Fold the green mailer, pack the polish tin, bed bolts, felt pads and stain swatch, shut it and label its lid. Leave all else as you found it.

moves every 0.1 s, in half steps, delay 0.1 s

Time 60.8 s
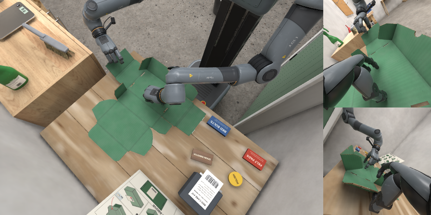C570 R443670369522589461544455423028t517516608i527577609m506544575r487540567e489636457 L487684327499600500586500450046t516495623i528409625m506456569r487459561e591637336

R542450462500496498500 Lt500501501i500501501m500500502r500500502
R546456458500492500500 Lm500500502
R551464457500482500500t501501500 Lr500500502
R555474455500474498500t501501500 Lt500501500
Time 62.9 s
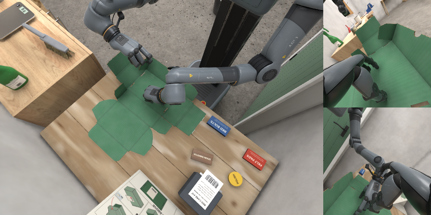C570 R477639345535589471568455443027t517516608i527577609m506544575r487540567e484634442 L487684327499600500586500450046t516495623i528409625m506456572r487459564e591637336

Lt500501500
Lr500500501
Li500501501m500500501
Lr500500502
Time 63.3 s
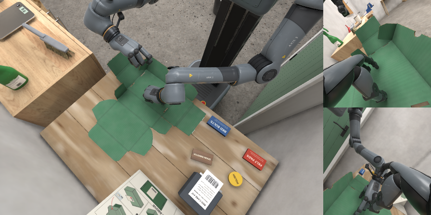C570 R477639345535589471568455443027t517516608i527577609m506544575r487540567e484634442 L487684327499600499587500450047t516495623i528409624m506456571r487459563e591637336

Rt500499500
Rt500494506i500506506 L509506495t501492498i500509501
Rt500489513i501511514 L511464492t501481496i498520499m500500498r500500498
Rt500489515i500509515 L509422491t502471494i497532497m500500497r500500497
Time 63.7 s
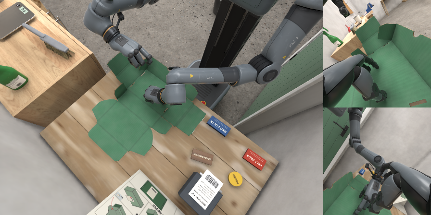C570 R477639344535589471568455443032t517513611i527580613m506544575r487540567e484634442 L488683326501600500587499450041t517491623i527412625m506456572r487459565e592637336

Ri500504509 L511398493500500502500t502476494i498525495m500500497
R500516500505502507500i500502503 L529416498505498511500t499517501i501483500m500500503r500501503
R498522498507504507500 L526458500505498511500t499521497i502481493m500500505
Rt500499500 Lt499515489i502487486r500500504
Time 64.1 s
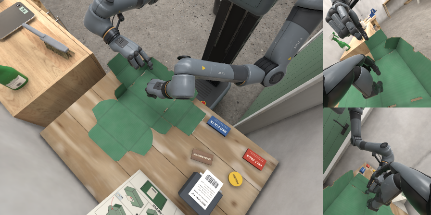C570 R476642344532591473569458441045t517504624i527588625m506544575r487540567e484634442 L492665325496600501587504451020t518478620i526427624m506456571r487460564e596637333

Ri500501500 Lt500500488i500502486
Lt500494499i500505500m500500499r500500499
Rt500499500 Lt500502499i500499499m500500501r500500501
Lt500500499i500501498m500501500r500500501
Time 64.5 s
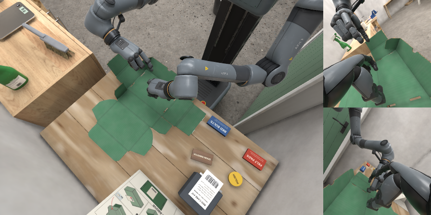C570 R476642344532591473568459440047t517503624i527590625m506544575r487540567e484634442 L492665325495600502587505451028t517484612i527423613m506456574r487460566e598637333

Lt501492496i500508494m500500498r500500498
L500500500t501484496i499515494m500500497
R502494502498498498500 L492494501498500498500t500502500i500500499m500500501r500501500
R505480509495496495500 L479482503497502493500t499506499i500493501r500500502
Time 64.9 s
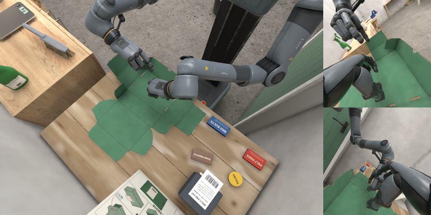C570 R476642344532591473569458441048t516502624i527590625m506544575r487540567e484634442 L492664325496600501587504451013t518475608i526434607m506456573r487460565e597637333

R503498507500500502500 L499472504502500502500
R497544495516508516500 L546468505511496524500
R496574487526512528500 L588478505518492541500
R496582485530514533500 L609494503523490548500
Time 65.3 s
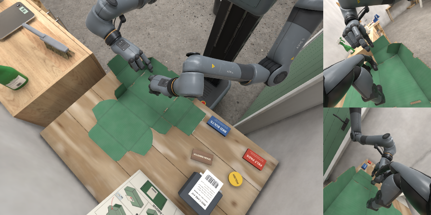C570 R475647344526594478569466436048t516502624i527590625m506544575r487540567e484634443 L496659326486599506587515453027t517483608i527424609m506456575r487460567e601638334

R494584485528514530500 L613506504525490550500e635528600
R492586487526514528500 L610512508523490552500e621514612
R491588491519512521500 L608514509523490552500e601500615
R495590495512506514500 L608514509525490550500e577492612
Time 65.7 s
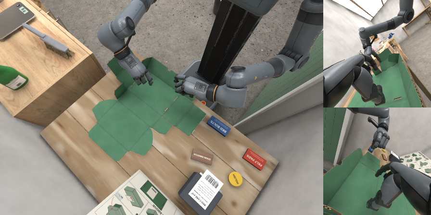C570 R473665342504600497566495425048t516502624i527590625m506544575r487540567e483633441 L519659328450584519577554465027t517484608i527424609m506456575r487460567e629644354

R500580498505502507500 L598528506524492546500e545490597
R500562500 L578554505519494537500
R498540500 L550578503512496526500
R498518500 L522594501
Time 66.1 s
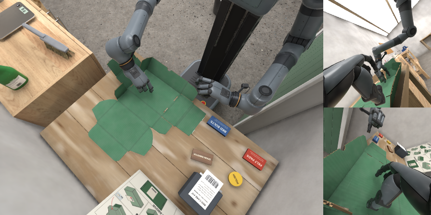C570 R473680341500600501565501424048t516502624i527590625m506544575r487540567e485635440 L537666330426561527558579479027t517484608i527424609m506456575r487460567e640642375

L504578501502500502500
L500538502
hold
L502500500
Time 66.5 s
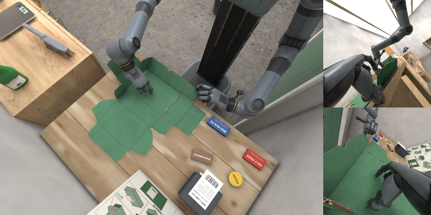C570 R473682341500600501565501424048t516502624i527590625m506544575r487540567e486635440 L538679330424558527555581480027t517484608i527424609m506456575r487460567e637644376

hold
hold
R500500500
R504498503
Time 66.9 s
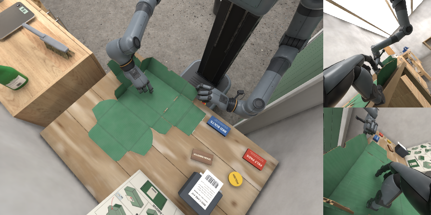C570 R473682341500600500565501424048t516502624i527590625m506544575r487540567e486635440 L538679330424559527555581480027t517484608i527424609m506456575r487460567e637644376

R503496505
hold
hold
hold
R500502498
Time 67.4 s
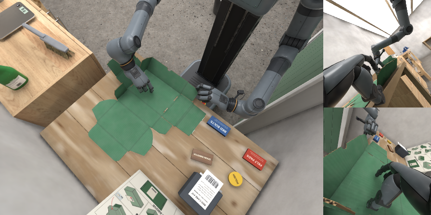C570 R473681342500600500565501424048t516502624i527590625m506544575r487540567e486635441 L538679330424559527555581480027t517484608i527424609m506456575r487460567e637644376

R500506500
R500512500
R500514500
R500514500
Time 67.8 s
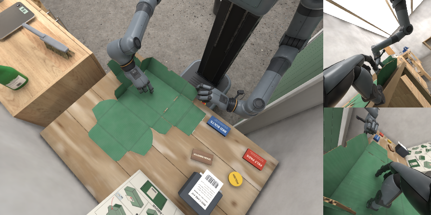C570 R473683342500600500565501424048t516502624i527590625m506544575r487540567e486635440 L538679330424559527555581480027t517484608i527424609m506456575r487460567e637644376

R500514500
R500518500
R500522502
R500524502
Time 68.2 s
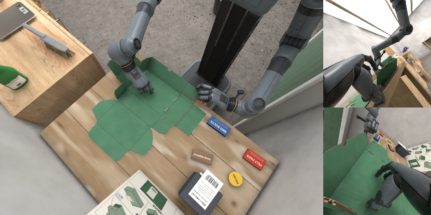C570 R473684341500600500565500424048t516502623i527589625m506544575r487540567e486635440 L538679330424559527555581480027t517484608i527424609m506456575r487460567e637644375

R500528502i500502500
Rt501502500
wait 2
Rt501503501i500503501 L468500510
R497530504i500504501 L445496516e489504492
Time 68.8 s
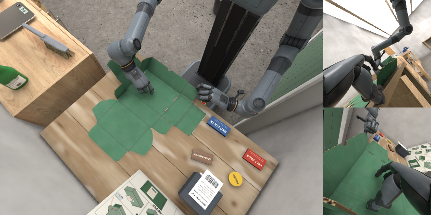C570 R473684341500600500565500424049t516501623i527588625m506544575r487540567e486635440 L538679330424559527555581480027t517484608i527424609m506456575r487460567e637644375

Rt501504501 L449486503e501502476
L464478483e503500468
Rt500502500 L465474463
Rt500506501i500497500m500500499r500500499 L456476453
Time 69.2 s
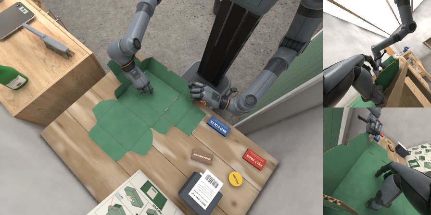C570 R473684342500600499566500425048t517502624i527589626m506544575r487540567e486635440 L528675330424559527555581480027t517484608i527424609m506456575r487460567e636644371

R500530502t500511501i499491500m500500497r500500497 L448484454
Rt500514500i499488499 L445490464
Ri499489500m500500497r500500497 L442492480
Rt501513500i500491500m500500497r500500497 L444492496498500498500
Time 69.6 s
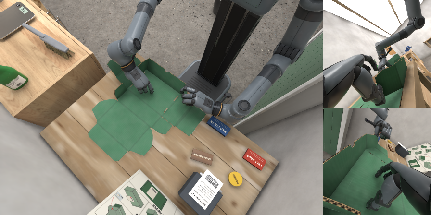C570 R473684341500600500565500424048t516502624i527588625m506544572r487540564e486635440 L518671322424559528555581480027t517484608i527424609m506456575r487460567e628646363

Rm500500497r500500497 L447488517495510489500
Rt501508500i500494500m500500497r500500497 L453484534491520479500
R497530504t501506500i500496500m500500497r500500497 L465486549490528474500
Rt501504500i500498500m500500497r500501498 L475490563487530476500
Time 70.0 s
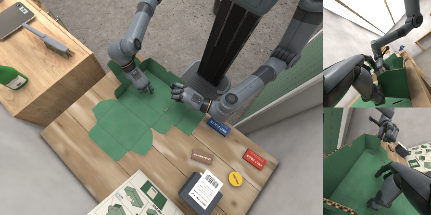C570 R473684341500600500565500424046t516503623i527587625m506544569r487540561e486635440 L508668328433568532561574470027t517484608i527424609m506456575r487460567e623646356

Rt501503500i500499500m500500499 L482502570485530476500t500501500
Rt501502501i500500501m500500501r500501502 L486512571485530476500t501501500
Rm500500503r500500503 L491524563487520480500
Ri500501501m500500503r500500503 L496534554488508484500
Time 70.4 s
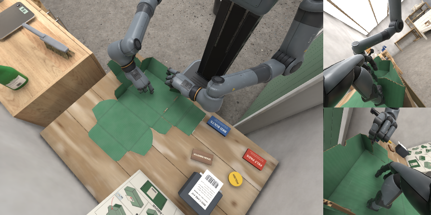C570 R473684341500600500566500424046t516503623i527587625m506544568r487541560e486635440 L506670344454581536563558449028t517485608i527424609m506456575r487460567e621644349

Rt500501500i500501500m500500503r500499503 L500538544492502489500t501500500
Rm500500503 L501536533495500491500
Rr500500502 L500524516
Ri500501500m500500502 L496506501
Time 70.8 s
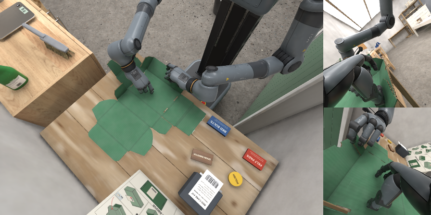C570 R473684341500600500566500424046t516503623i527587625m506544572r487540564e486635440 L507677353461587532567550445028t517484608i527424609m506456575r487460567e622645351

Rt501500500r500500501 L481468479500500500500
Ri500502500r500500501 L465432461t500499500
Rm500500501 L462412456
Rr500500501 L470412455500500498500
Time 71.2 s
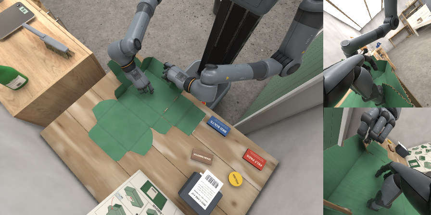C570 R473684341500600500566500424046t516503623i527588625m506544573r487540565e486635440 L503667348461587532567550445028t518484608i527424609m506456575r487460567e619644347

L495434435495500491500
L521462412488500484500
L529478399486500484500
R497530504502502500500 L525486396486500484500
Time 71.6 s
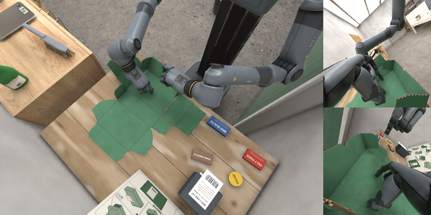C570 R473684341500600500566500425046t516503623i527588625m506544574r487540565e486635439 L505654333468591526570541442027t518483608i527424609m506456575r487460567e615640336

L509504394488500484500
L493522394490500484500e464472456
L485534395492500487500
L482540398492500489500
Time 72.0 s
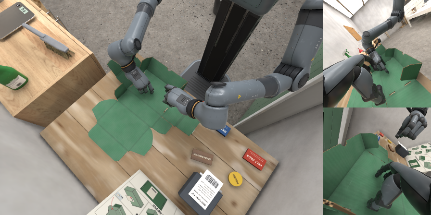C570 R473684341500600500565500424046t516503623i527588625m506544574r487540565e486635440 L507656310478596518574528439027t518483608i527424609m506456575r487460567e611633325

L482554411490500488500
L480574426490500488500
L479592450490500488500
L482600471491500491500
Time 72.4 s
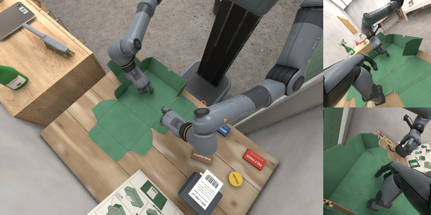C570 R473684341500600500565500424046t516503623i527588625m506544574r487540565e486636440 L504669292486598512576518437027t518483608i527424609m506456575r487460567e600626318

L486588488
L490564499
L494538501
hold
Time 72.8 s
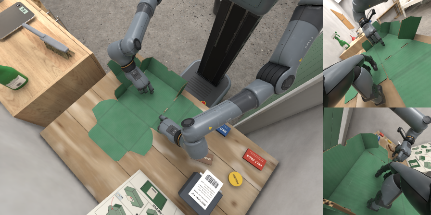C570 R473684341500600500566500424046t516503623i527588625m506544574r487540565e486636440 L502685291489599509576514437027t518483608i527424609m506456575r487460567e592625320

hold
hold
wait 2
L497506495
L495506495
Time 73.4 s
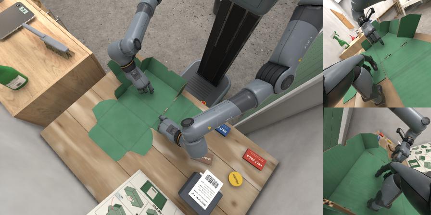C570 R473684341500600500566500424046t516503623i527588625m506544574r487540565e486636440 L502685291489599509576514437027t518483608i527424609m506456575r487460567e592626320

L493506495
hold
hold
hold
